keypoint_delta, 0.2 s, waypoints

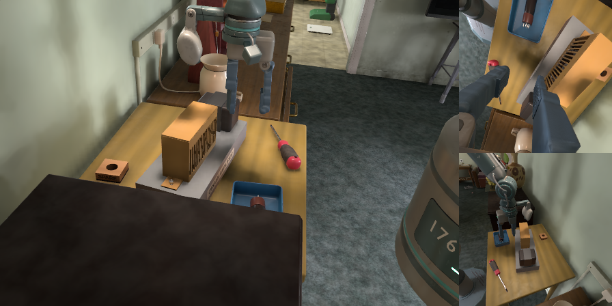R 36 351 688, 0 100 0, -100 0 6, 47. Base. Camera 519, 4 56 83, 100 -7 0

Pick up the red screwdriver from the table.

R543530519502499506501500495 B500500500
